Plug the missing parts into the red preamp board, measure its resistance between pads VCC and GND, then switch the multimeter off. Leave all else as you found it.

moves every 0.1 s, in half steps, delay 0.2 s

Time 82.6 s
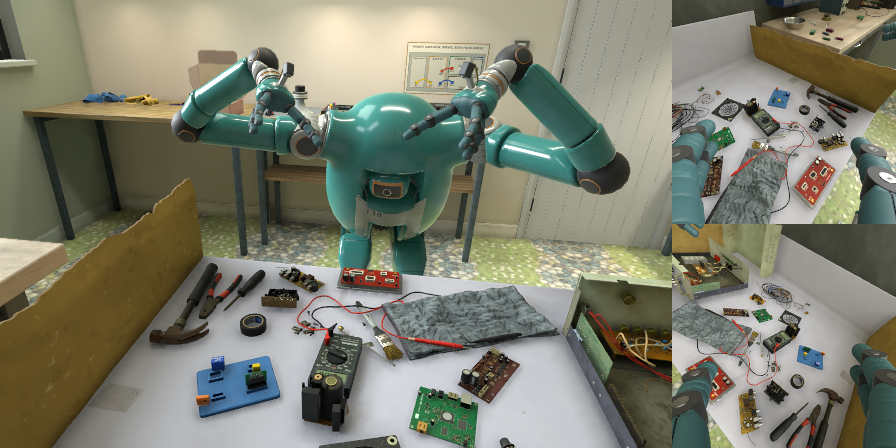C524 R477543464532551420421468448126t500425646i512574647m488574647e402555536 L549541442431555453446504584126t500575645i512426647m488426647e642560458

hold
R500496500 L500496500
R500484502e500488498 L500482502e507476507
R500468502e501474496 L500466502e512456512
R500454502498500500500e501464494 L500454502498500500500e510448512
R500448502e501456494 L500450502e506446511
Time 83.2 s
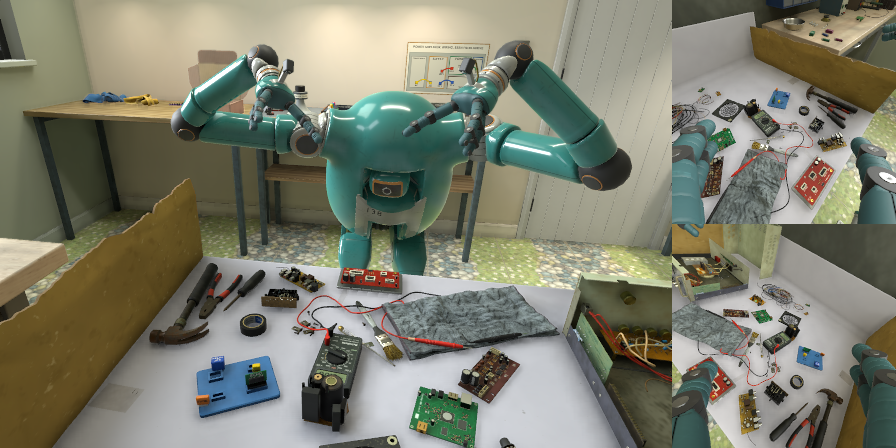C524 R477540464532551420421468448126t500425646i512574647m488574647e402554536 L549538443431555453446504584126t500575645i512426647m488426647e642558459

R500448500e502452498 L500450500e506446511
R500456500e500458502 L500456500e506452511
R500458500e500458502 L500458500e506454511
R500456500e501456504 L500456500e504452511
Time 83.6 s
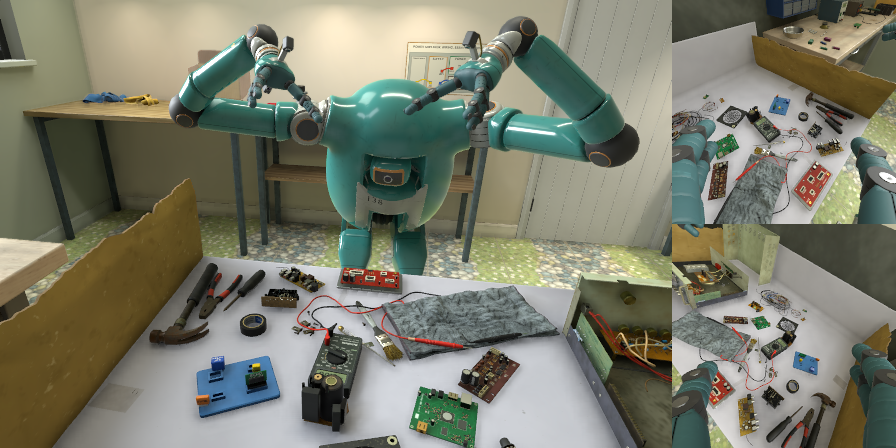C524 R477529465532550420421467448126t500425646i512574647m488574647e402545535 L549527443431555453446504584126t500575645i512426647m488426647e644546461

R500456500e501456504 L500456500e506450513
R500458500e501458506 L500458500e506452513
R500466500e501464506 L500466500e506460513
R500470500e499466506 L500472498e507464515
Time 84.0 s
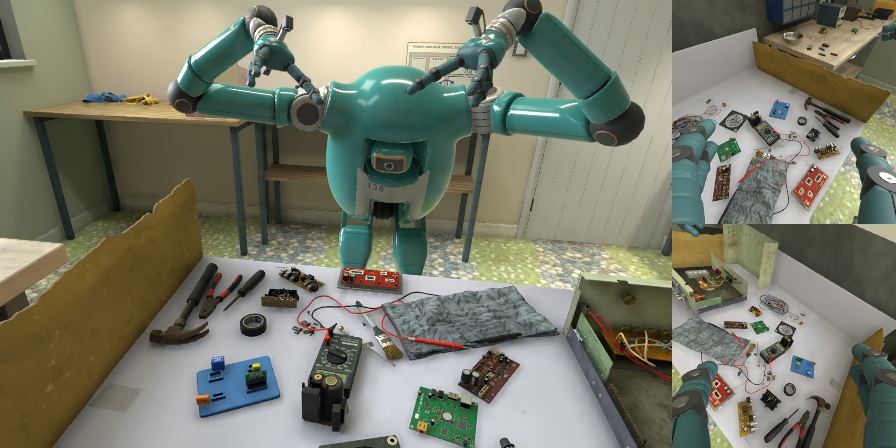C524 R477520465532550420421467448126t500425646i512574647m488574647e402535535 L549518443431555453446504584126t500575645i512426647m488426647e645535464

R500478498e499470508 L500478498e511466518
R499492496502500500500e499484504 L501492496502500500500e508482513
R499504496 L501504496e503498504
L500504498
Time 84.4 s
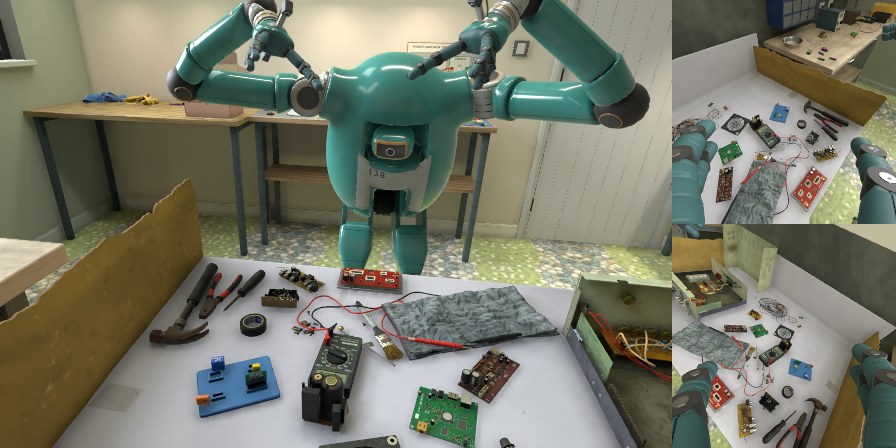C524 R477514465532551420421467448126t500425646i512574647m488574647e402527537 L549512443431555453446504584126t500575645i512426647m488426647e647527467

hold
hold
R500498502
B505496506
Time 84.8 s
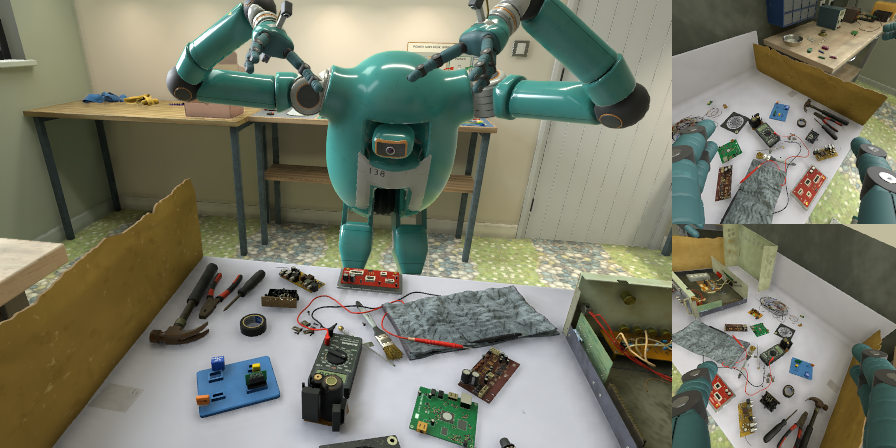C524 R477515464532551420421468448126t500425646i512574647m488574647e402527536 L549513442431556454446504584126t500575645i512426647m488426647e647527467

B515489517
B527481529
B535476538
B539474542
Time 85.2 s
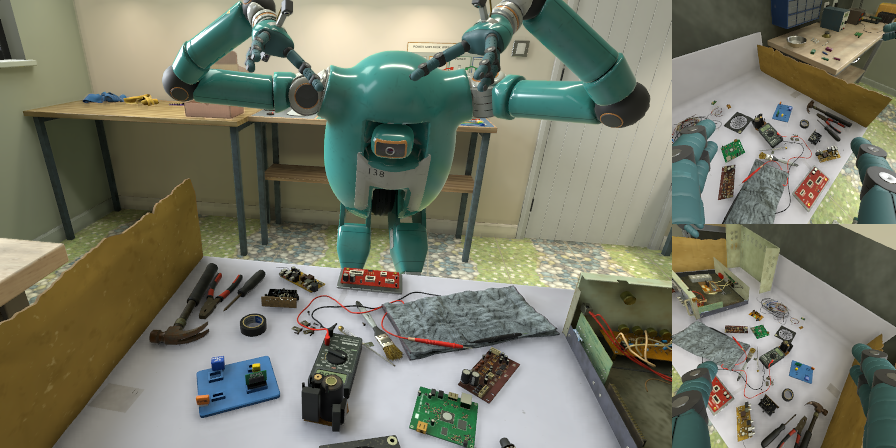C524 R477514459534551421423468445126t500425646i512574647m488574647e401527531 L551512440433555451443504582126t500575645i512426647m488426647e647527467

B536475539
B529480532
B518487520
hold
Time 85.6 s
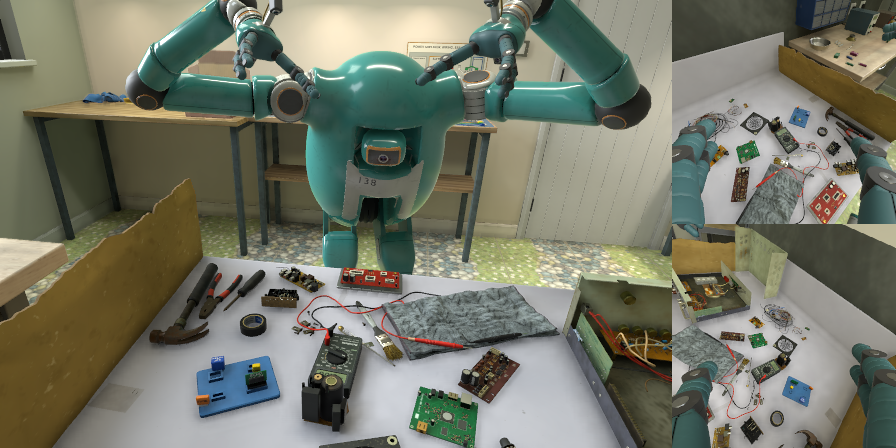C524 R477515435544551426430468436126t500425646i512574647m488574647e394527499 L552513424439556444434504575126t500575645i512426647m488426647e646527465

hold
hold
hold
hold
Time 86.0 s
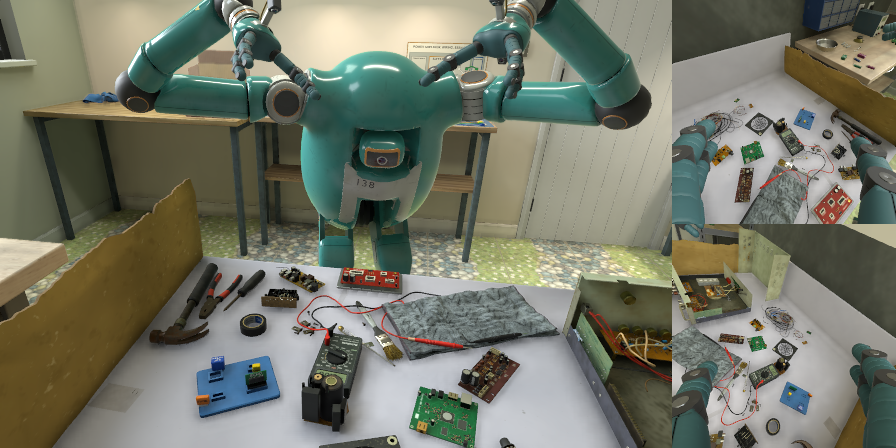C524 R478514432545551427431468435126t500425646i512574647m488574647e392527489 L553512423440555442433504574126t500575645i512426647m488426647e645527464

hold
hold
R510516478495494505500t500501500i500499500m500499500
R520538450488488510500t500510500i500490500m500490500
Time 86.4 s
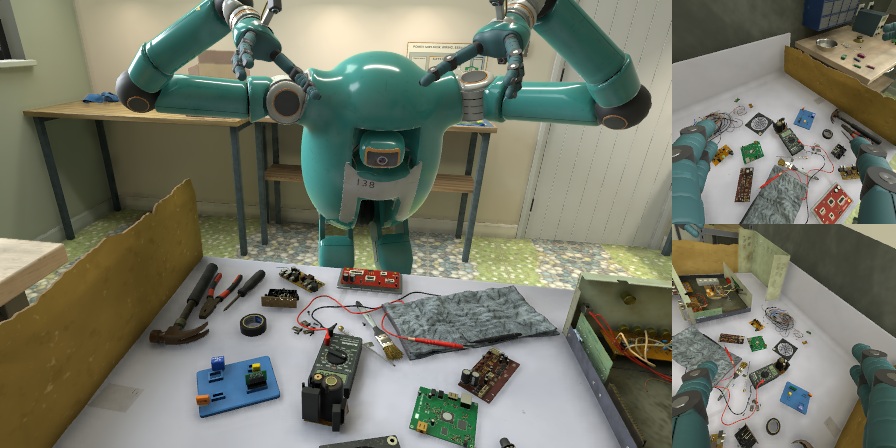C524 R478514431545551427431468435126t500425646i512574647m488574647e392527490 L553513422440556442433504574126t500575645i512426647m488426647e645527464

R526558428481482518500t500512500i500488500m500488500
R528570418473476521500t500511500i500489500m500489500
R526580414462470527500i500499500m500499500
R518584420453464531500t500505502i500496501m500496501
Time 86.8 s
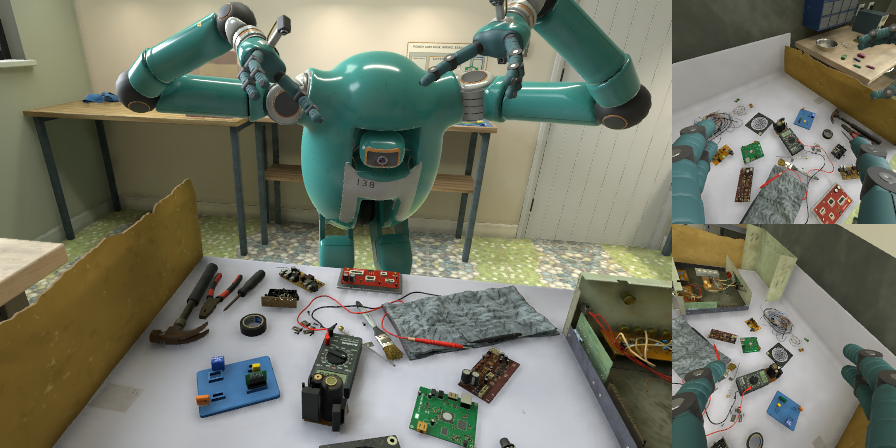C524 R483524420548548427442455432111t500435646i512563647m488563647e392527490 L553513422440556442432504574126t500575645i512426647m488426647e645527464

R513580433447460532500t500497500i500498500m500498500
R506572444443458534500t500500499e499518504 Le500500500
R501558459441458537500t500501498i500498499m500498499e500494502 L500500500
R497548470441458537500t500503500e502468500
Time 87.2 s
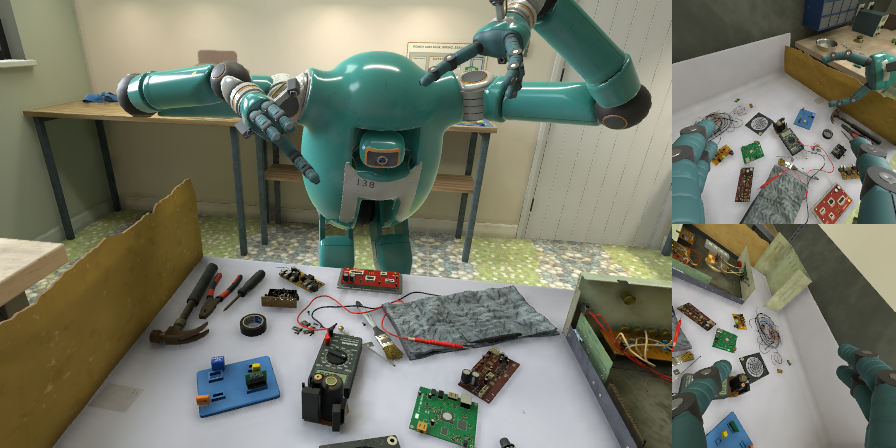C524 R487540404559534426472423443105t500438647i512560647m488560647e392530490 L553513422440556442432504574126t500575645i512426647m488426647e645527464

R493542481444458538500t500515501i500489501m500489501
R492538487446458540500t500501500i500499500m500499500
R490536490450458541500t500508501i500494501m500494501e514454475
R486536492455458542500t500494499i500505499m500505499e510482476
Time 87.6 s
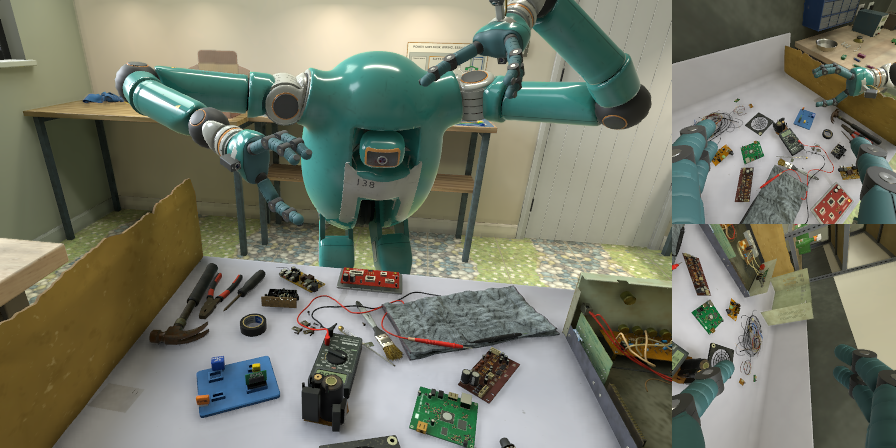C524 R486550398573522435511403479092t500445647i512555647m488555647e393524489 L553513422440556442432504574126t500575645i512426647m488426647e645527464

R483546495457456546500i500504499m500504499e508496476
R481554495458456552500e506510477
R480556491461458556500e506516475
R478558488465460557500
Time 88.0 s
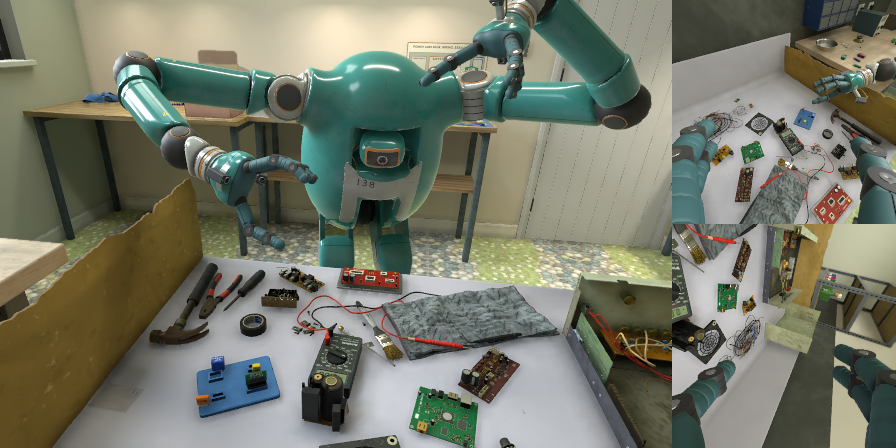C524 R483559396583528452542412521097t500442646i512557647m488557647e395519484 L553513422440556442432504574126t500575645i512426647m488426647e645527464

R475562484468460558500
R472566480470460562500
R470564477473462564500
R469564475473462566500
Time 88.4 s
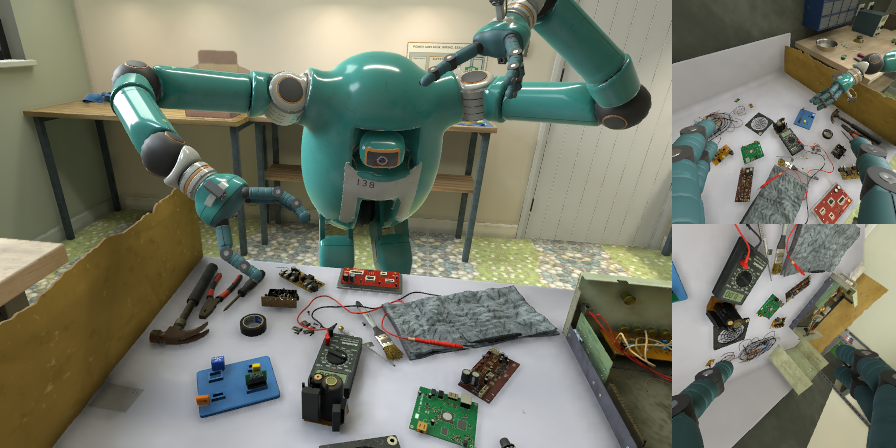C524 R478573394579552467561444557100t500441646i512558646m488558646e397523478 L553513422440556442432504574126t500575645i512426647m488426647e645527464

R470562477475462565500
R468562477477462567500
R466560478479464569500
R468558481481464568500
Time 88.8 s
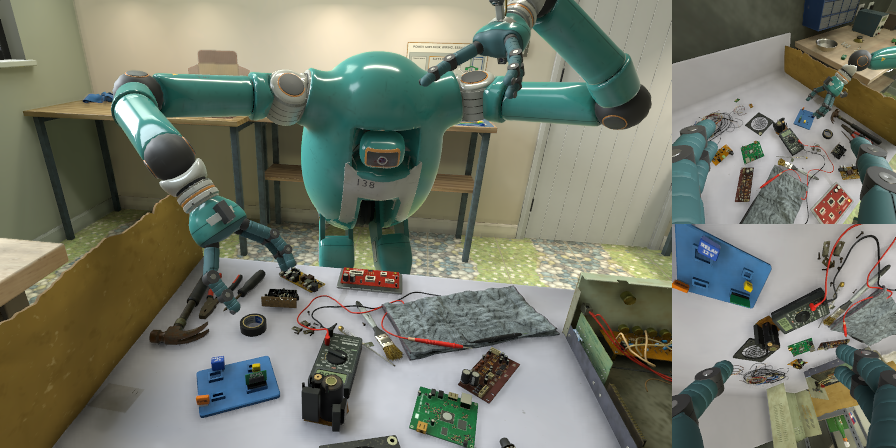C524 R471587389555579473557488581100t500441646i512558646m488558646e401527469 L553513422440556442432504574126t500575645i512426647m488426647e645527464

R471556485481462568500
R474554490483462566500
R479546496486466557500
R486534500488472545500
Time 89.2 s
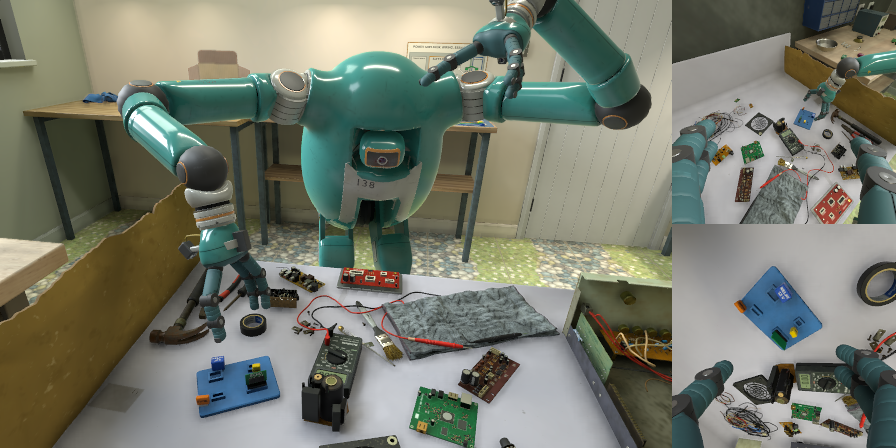C524 R464600385519594471529523593100t500441646i512558646m488558646e406531460 L553513422440556442432504574126t500575645i512426647m488426647e645527464

R492520501492484526500e510502488
R498506500
hold
hold
